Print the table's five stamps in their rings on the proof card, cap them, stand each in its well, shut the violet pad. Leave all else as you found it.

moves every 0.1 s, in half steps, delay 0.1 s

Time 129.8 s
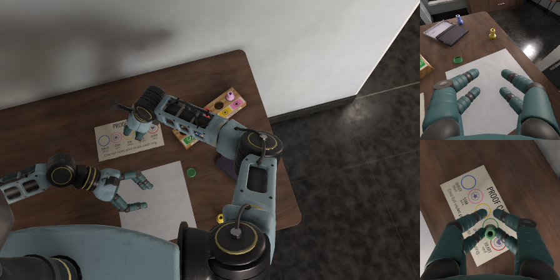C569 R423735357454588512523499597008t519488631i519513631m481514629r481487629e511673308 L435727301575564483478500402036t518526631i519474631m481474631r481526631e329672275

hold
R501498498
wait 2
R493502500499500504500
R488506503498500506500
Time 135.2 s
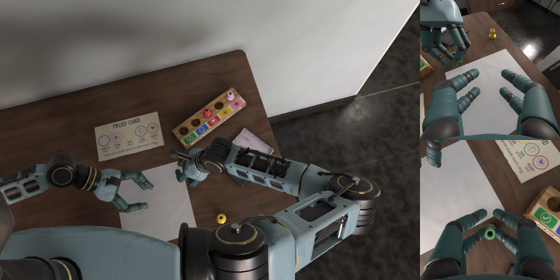C569 R463739322451586511523501597008t519488631i519513631m481514628r481487629e552665281 L435727301575564483478500402036t518526631i519474631m481474631r481526631e329672275

hold
R501514498
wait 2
R501506498
R501496498
R501488498
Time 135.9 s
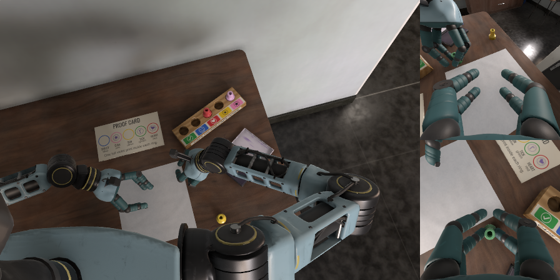C569 R463739322451587511522501597008t519488631i519513631m481513628r481487629e552665281 L435727301575564483478500402036t518526631i519474631m481474631r481526631e329673275

R500476500
R498454503502498501500
R496440512502496501500
R491440546500488500500
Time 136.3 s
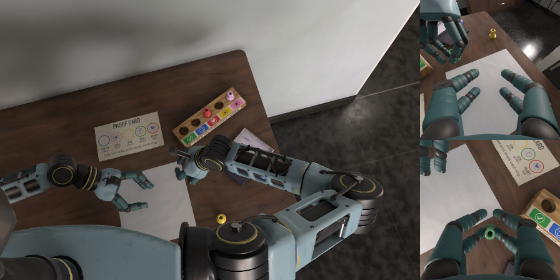C569 R462734323451586510522501598008t519488631i519513631m481514628r481487629e553664281 L435727301575564483478500402036t518526631i519474631m481474631r481526631e329673275

R486450585500480500500
R480468613500472500500
R477484623500470500500
R479496612500474500500e432510574
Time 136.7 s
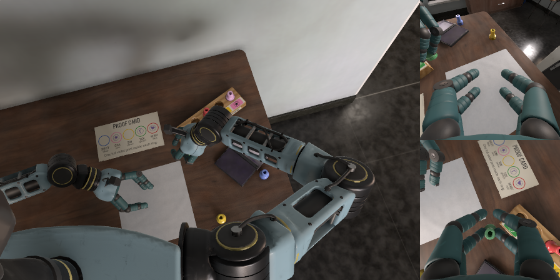C569 R460727337450586504510501599008t519488631i519513631m481514628r481487629e549663289 L435727301575564483478500402036t518526631i519474631m481474631r481526631e329673275

R481502591502478501500e438506563
R489510562502486501500
R494516535502492501500
R498514516
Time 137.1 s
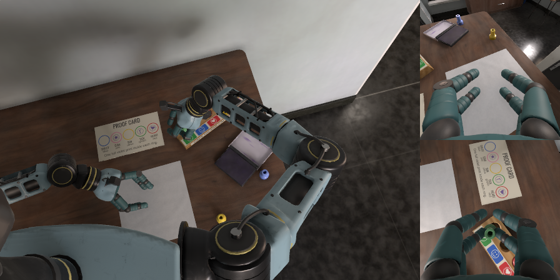C569 R457728352449586497497502600008t519488631i519513631m481514628r481487629e539664300 L435727301575564483478500402036t518526631i519474631m481474631r481526631e329672275

hold
R500502500501500498500
hold
hold
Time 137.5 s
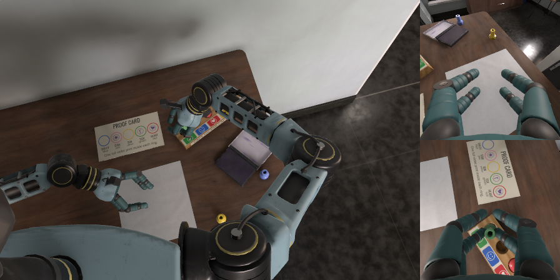C569 R457729354449586497497501600008t519488631i519513631m481514628r481487629e536665301 L435727301575564483478500402036t518526631i519474631m481474631r481526631e329672275

hold
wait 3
R500508497501500498500
R498516499502500497500
R498520499
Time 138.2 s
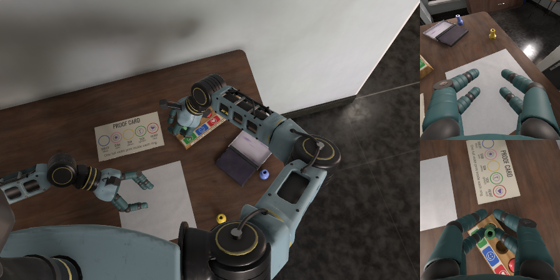C569 R457730354450586497497501600008t519488631i519513631m481514628r481487629e536665301 L435727301575564483478500402036t518526631i519474631m481474631r481526631e329672275

R498518499
R501516498
R501516498
R500516497
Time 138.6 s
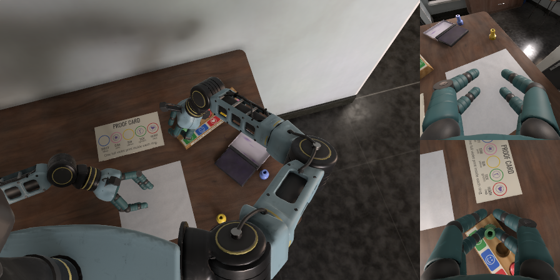C569 R457733354451587498497500600008t519488631i519513631m481514628r481487629e535666301 L435727301575564483478500402036t518526631i519474631m481474631r481526631e329672275

R500516497
hold
hold
hold
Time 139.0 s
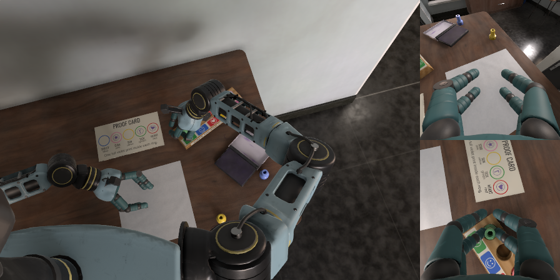C569 R457736354451587498497500600008t519488631i519513631m481514629r481487629e534668301 L435727301575564483478500402036t518526631i519474631m481474631r481526631e329672275

Rm500487495r500512495
R501496498m500495499r500504499
R501494498t500499500i500501500m500501500r500499500
R504488498t500496500i500504500m500503500r500497500
R510478500t500495500i500505500m500504500r500496500
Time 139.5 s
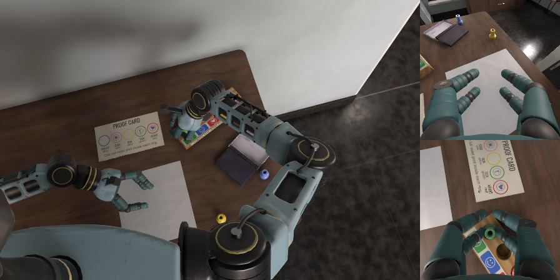C569 R457735354451587498497500600009t519487631i519513631m481515629r481485629e535667301 L435727301575564483478500402036t518526631i519474631m481474631r481526631e329672275

R516466495
R522454474t500496500i500504500
R531446446499500502500m500500501r500500501
R543456410499500504500r500499501
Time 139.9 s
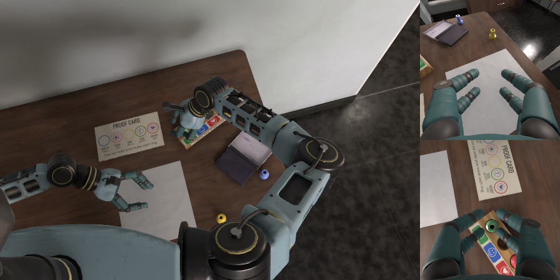C569 R460729352451587498497500600020t519482631i519518631m481518629r481482629e538665300 L435727301575564483478500402036t518526631i519474631m481474631r481526631e329672275

R554472378m500500501
R561486358500498507500m500501501r500499501
R563494352r500499501
R565498351497498508500
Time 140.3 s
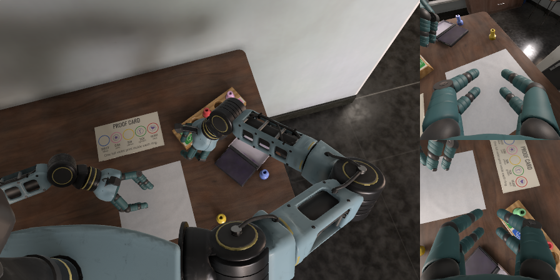C569 R469724332448586499497499600022t519481631i519519631m481519630r481481631e552659287 L435727301575564483478500402036t518526631i519474631m481474631r481526631e329672275

R563500350498498506500
R563500350498500506500
R562502351498500506500
R557508365498500506500
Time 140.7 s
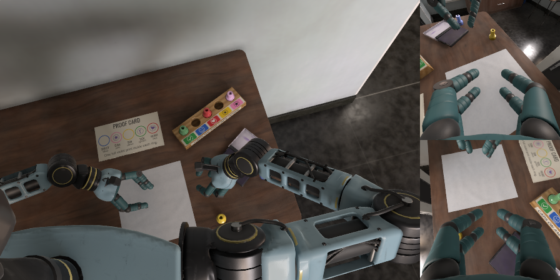C569 R480724307445584499497499600022t519481631i519519631m481519631r481481631e564646268 L435727301575564483478500402036t518526631i519474631m481474631r481526631e329672275

R549516384498498506500
R534522418
R522526451
R510520477
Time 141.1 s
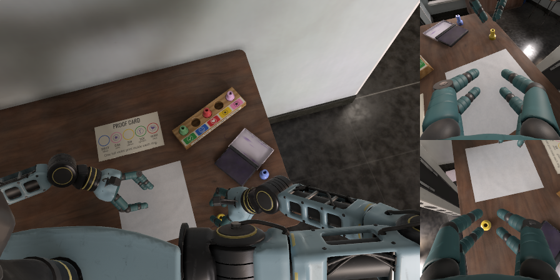C569 R488727288443582498497499600022t519481631i519519631m481519631r481481631e566631257 L435727301575564483478500402036t518526631i519474631m481474631r481526631e329672275

hold
R501504496
hold
hold
hold
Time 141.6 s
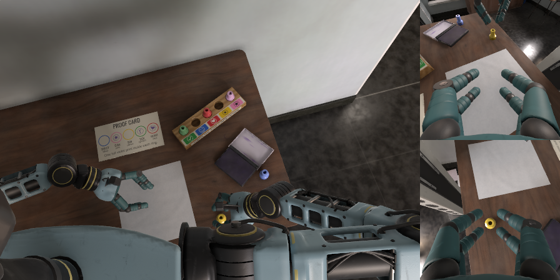C569 R489729287443582498496500600022t519481631i519519631m481519631r481481631e566631257 L435727301575564483478500402036t518526631i519474631m481474631r481526631e329672275

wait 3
R497498498
hold
hold
R498500499
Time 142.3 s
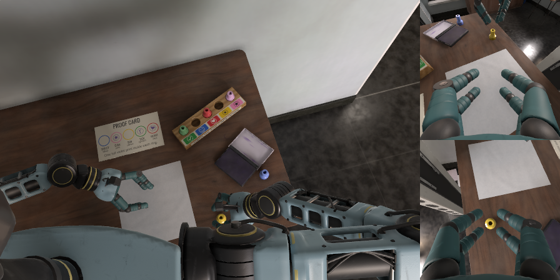C569 R489729287443582498496500600022t519481631i519519631m481519631r481481631e566632257 L435727301575564483478500402036t518526631i519474631m481474631r481526631e329672275

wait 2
R491518498t500497500i500503500m500503500r500497500
R483536500
R478544499i500502500
R480536500
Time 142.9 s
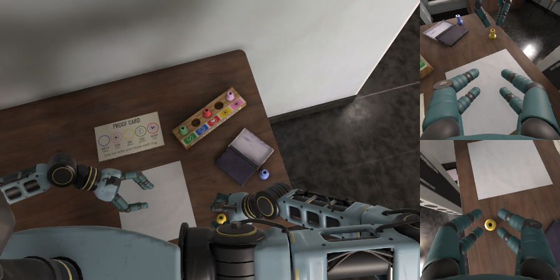C569 R488732287443582498496500600026t519479631i519521631m481521631r481479631e566635259 L435727301575564483478500402036t518526631i519474631m481474631r481526631e329672275

R487524498
R492512497500502500500
R495504496
hold
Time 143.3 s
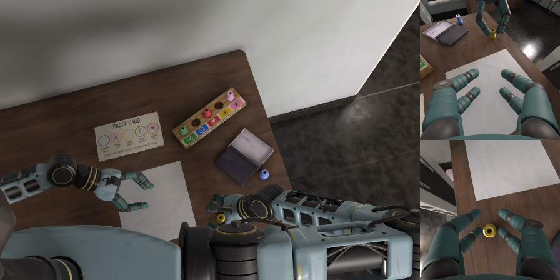C569 R485737287443582498497500600027t519478631i519522631m481522631r481478631e566641261 L435727301575564483478500402036t518526631i519474631m481474631r481526631e329672275

R498500499
hold
hold
Rt500510500i500491500m500489500r500512499
Rm500482494r500518494
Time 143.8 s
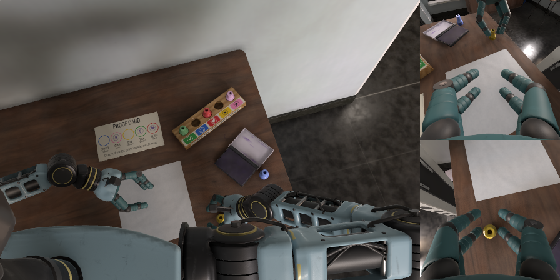C569 R485737287443582498497500600027t519478631i519522631m481522631r481478631e566641261 L435727301575564483478500402036t518526631i519474631m481474631r481526631e329672275

Ri500492500m500482494r500518494
Rm500482492r500518492
Rm500482492r500518492
hold
Rr500517492
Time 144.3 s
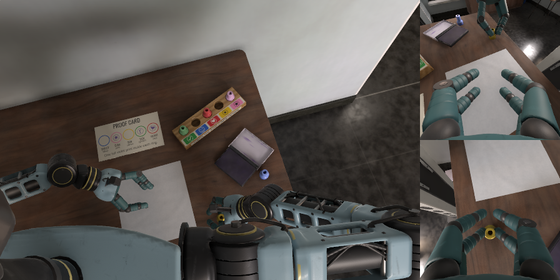C569 R485737287443582498497500600008t519488631i519513631m481514630r481487630e566641261 L435727301575564483478500402036t518526631i519474631m481474631r481526631e329672275

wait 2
R498496499
R497488500 L502500501
R490470513500502500500 L513508520500500503500
R482454531500506500500 L529518544501500508500
R462456564500514500500 L547530573504500515500
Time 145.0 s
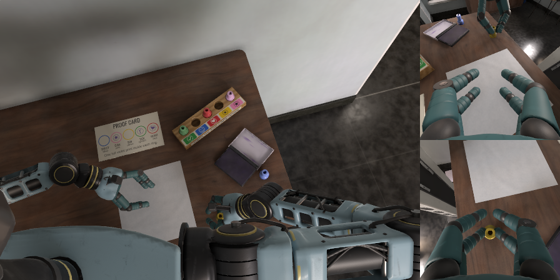C569 R484734288443582498498500600008t519488631i519512631m481514630r481487630e566640261 L436728303574565483478500403036t518526631i519474631m481474631r481526631e330673276

R446468595502520501500 L563538590504500518500
R435480613502526501500e480566557 L577538593506500519500e603528580
R431486618503526500500 L589534582505500516500e609520575
R437488608501524498500 L592524551506500512500
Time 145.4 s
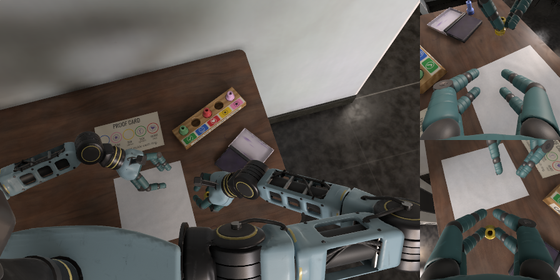C569 R475729304443582505509500600008t519488631i519512631m481514630r481487630e564646265 L447735318567572483477499403036t518526631i519474631m481474631r481526631e344679287

R444490591501522498500 L587514521
R458492566502516501500 L568504499
R471494546502512501500 L549500492502498501500
R485496524 L526498492
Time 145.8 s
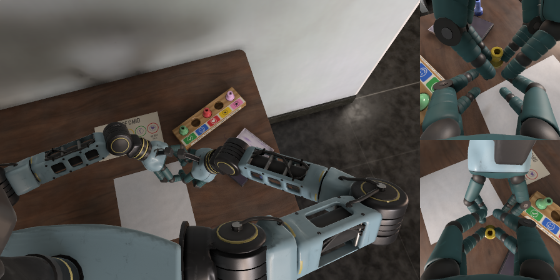C569 R466728320444582512521500598008t519488631i519512631m481514630r481487630e559656276 L461738323564575484477500403036t518526631i519474631m481474631r481526631e359682295

R492498511
hold
hold
hold
hold
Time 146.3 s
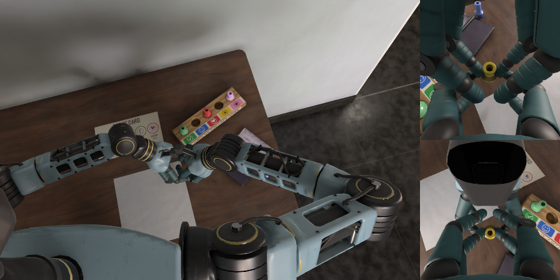C569 R465728322444582513523500597008t519488631i519512631m481514630r481487630e557657278 L464738322564575485478500403036t518526631i519474631m481474631r481526631e362682296

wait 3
L497500500
hold
hold
L497498498
hold
hold
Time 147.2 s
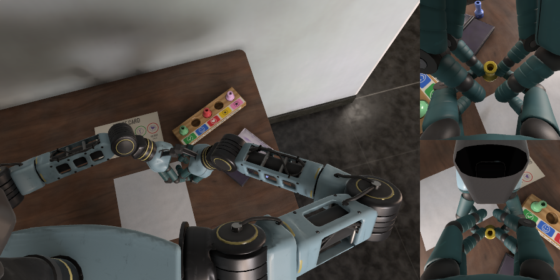C569 R465728322444582513523500597008t519488631i519512631m481514630r481487630e557657278 L463738322564575485478500403036t518526631i519474631m481474631r481526631e361682295

hold
L501500498
L501502498
L501502498
hold
